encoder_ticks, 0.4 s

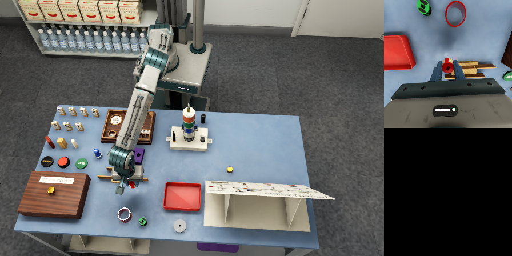R joints -18 58 -26 62 24 65 -19, 721 62 92, 0 0 -100, 21 -98 0, 27. Torso joints 470. Base. Camera 1119 402 1234, -52 -12 -84, -23 97 0
1845,2708,1755,2753,2322,2784,1830,27,470,0,0,2048

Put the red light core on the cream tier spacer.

1723,2555,1684,2935,2325,2781,1988,17,468,0,0,2048
